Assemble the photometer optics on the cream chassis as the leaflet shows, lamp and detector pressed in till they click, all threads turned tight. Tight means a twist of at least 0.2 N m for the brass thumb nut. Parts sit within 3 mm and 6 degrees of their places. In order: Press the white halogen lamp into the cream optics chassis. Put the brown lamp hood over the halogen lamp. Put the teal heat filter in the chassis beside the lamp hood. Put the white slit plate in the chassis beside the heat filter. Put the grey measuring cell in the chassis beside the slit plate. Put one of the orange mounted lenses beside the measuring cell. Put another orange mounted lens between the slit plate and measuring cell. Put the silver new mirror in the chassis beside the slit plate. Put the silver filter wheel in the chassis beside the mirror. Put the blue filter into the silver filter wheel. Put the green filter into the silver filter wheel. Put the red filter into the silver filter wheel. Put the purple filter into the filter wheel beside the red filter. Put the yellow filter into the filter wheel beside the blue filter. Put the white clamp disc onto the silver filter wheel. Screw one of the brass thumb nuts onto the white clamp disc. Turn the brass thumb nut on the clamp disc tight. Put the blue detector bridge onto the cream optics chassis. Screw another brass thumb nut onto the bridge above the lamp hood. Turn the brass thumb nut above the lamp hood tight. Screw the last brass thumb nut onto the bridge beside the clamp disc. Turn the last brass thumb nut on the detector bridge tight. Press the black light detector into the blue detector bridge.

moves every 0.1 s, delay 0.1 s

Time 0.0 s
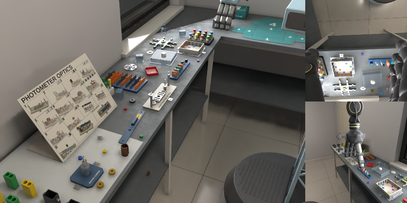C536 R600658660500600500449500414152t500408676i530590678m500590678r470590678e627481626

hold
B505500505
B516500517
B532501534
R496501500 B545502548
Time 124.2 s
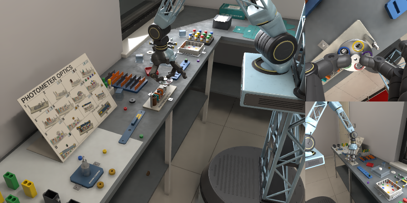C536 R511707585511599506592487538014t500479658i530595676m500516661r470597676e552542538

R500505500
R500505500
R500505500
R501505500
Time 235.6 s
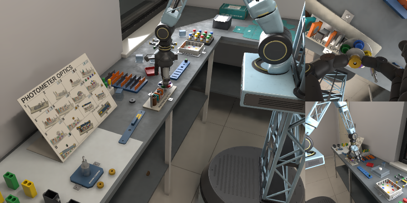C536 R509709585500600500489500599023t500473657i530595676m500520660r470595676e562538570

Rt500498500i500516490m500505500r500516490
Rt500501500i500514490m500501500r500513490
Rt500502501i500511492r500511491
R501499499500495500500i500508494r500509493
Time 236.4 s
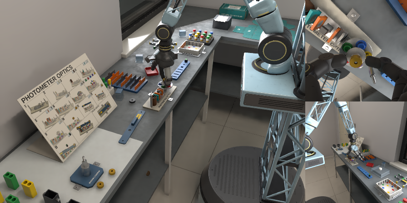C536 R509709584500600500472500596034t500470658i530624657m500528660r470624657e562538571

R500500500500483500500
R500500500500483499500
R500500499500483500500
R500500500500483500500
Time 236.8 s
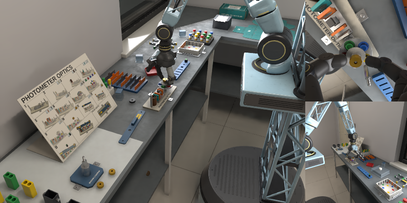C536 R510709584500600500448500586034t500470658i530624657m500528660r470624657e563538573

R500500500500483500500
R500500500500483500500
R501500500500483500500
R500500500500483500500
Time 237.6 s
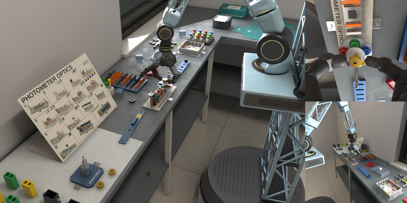C536 R510709584500600501413500550034t500470658i530624657m500528660r470624657e565538579

R494500487500495500500
R497500485
R506500489
R511499499
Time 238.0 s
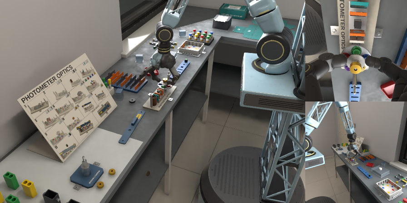C536 R509709579500600501410500543034t500470658i530624657m500528660r470624657e564538577

R508499507
R505500512
R506501514m500499500
R510500513m500498500
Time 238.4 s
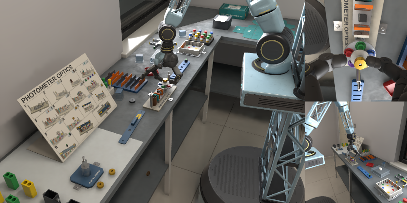C536 R512709582500600501410499543035t500470658i530624657m500529660r470624657e566537578

R514500512
R503500512m500496499
R482500512m500495499e494507512
R475501506
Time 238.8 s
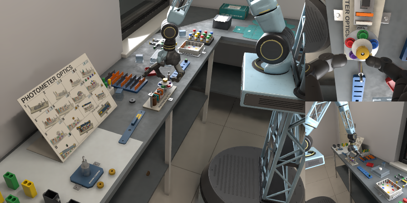C536 R513709587500600500410499543034t500470658i530624657m500528660r470624657e568537581

R485501497m500499500
R493499488m500501500
R491500484t500503499
R488501486t500505498
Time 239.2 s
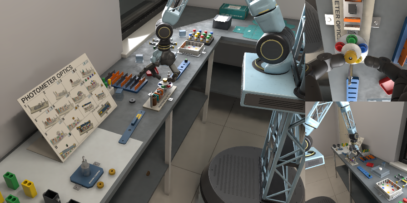C536 R508709587500600500409500542035t500467659i530624657m500526660r470624657e565539582

R485500489t500506498
R497500489t500507498
R518500488t500507498
R526499493t500504499
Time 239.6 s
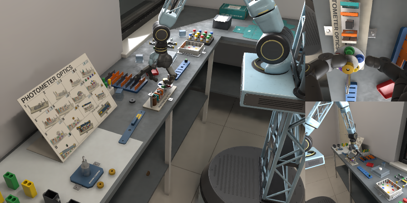C536 R506709580500600501410500543033t500471658i530624657m500527660r470624657e563539579

R516499503t500500501
R506500512t500498501
R506501514
R510500513
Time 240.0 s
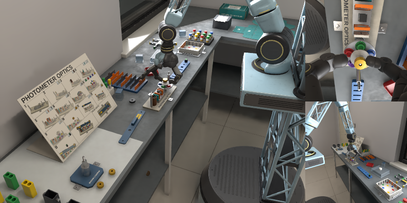C536 R512709582500600501410499543034t500472658i530624657m500529661r470624657e566537578

R513500511m500497499
R502500511m500495499
R482500512
R475500507
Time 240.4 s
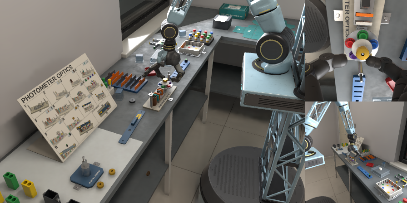C536 R513709587500600500410499543033t500471658i530624657m500528660r470624657e568537581

R485500497m500500499
R493499488m500501500
R491500485m500501500
R487501486t500504498
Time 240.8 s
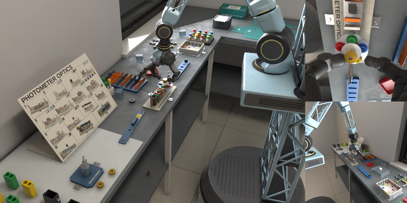C536 R508709586500600500410500543036t500467659i530624657m500527660r470624657e565539582

R485500488t500506497
R493500491t500508497
R509500495t500505498
R517499502500495500500t500501500m500499500
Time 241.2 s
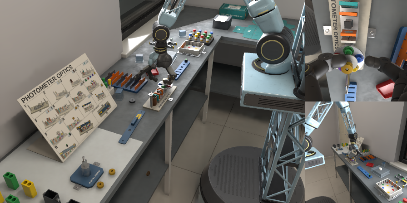C536 R505709581500600501410500543033t500471657i530624657m500527660r470624657e562540579

R514499508500488500500t500504498i500499502m500490496r500498501
R506500509500483500500t500510495i500496503m500480490r500495504
R502500505500480499500t500500501i500501500m500500501r500501499
R501500501500481499500t500499502i500501499m500507504e504502513
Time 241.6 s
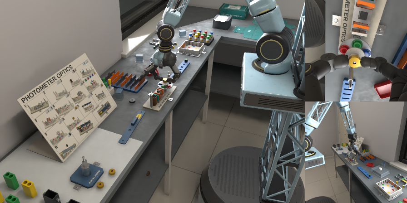C536 R509709584500600501403499525020t500475656i530622659m500518656r470621660e566538581

R500500501500482500500m500508504
R500500500500486500500t500499502
R500500499500490500500m500501501
R500500500500495500500
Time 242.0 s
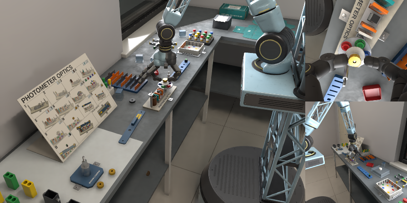C536 R510709584500600501400500504029t500473658i530624657m500525660r470624657e567539585

Rt500501500m500499500
Rt500501499
hold
hold
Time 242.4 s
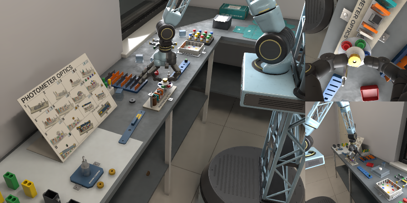C536 R510709584500600501400500499029t500473658i530624657m500525661r470624657e567539586

Rm500496499
Rm500494500
hold
Rm500495500
Rm500495500
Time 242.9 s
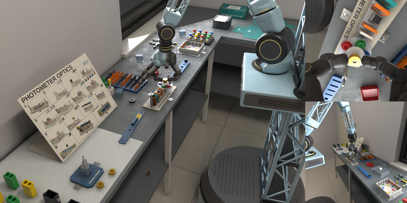C536 R510709584500600501400500499023t500473658i530624657m500519660r470624657e567539586

Rm500499499
Rt500509496i500496503m500487493r500496503
Rt500516492i500493506m500477485r500493506
Rt500520489i500492506m500471480r500492506
Ri500492506r500492506
R500499500500504500500t500520489i500492506m500470480r500492506
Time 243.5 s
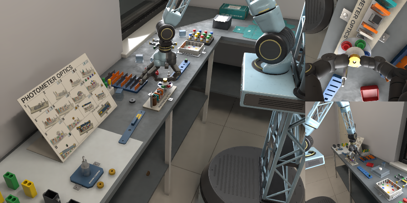C536 R509709584500600501400500499018t500475657i530618662m500517659r470618662e567539586

R500499500500510500500i500492505m500470481r500492505
R500499500500514500500i500492505r500492505
R500499500500515500500i500492505r500492505
R500499500500515500500i500492505r500492505
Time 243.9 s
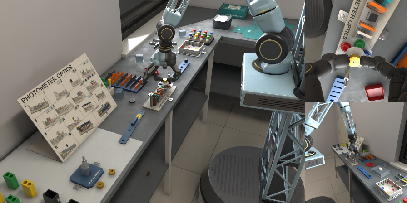C536 R510709584500600501401500511017t500476657i530609668m500517659r470608669e567539584

R500499500500515500500i500492504r500492505
R500499499500516500500i500492504r500492504
R500499499500516500500i500493503
R500499499500513500500
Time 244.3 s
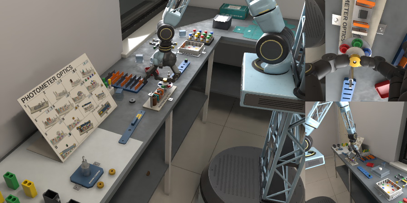C536 R510709584500600501405500533017t500476657i530599674m500517659r470599675e566539582

R500499500500509500500r500497501
R500499500500507500500
R500499499500506500500
R500499499500506500500
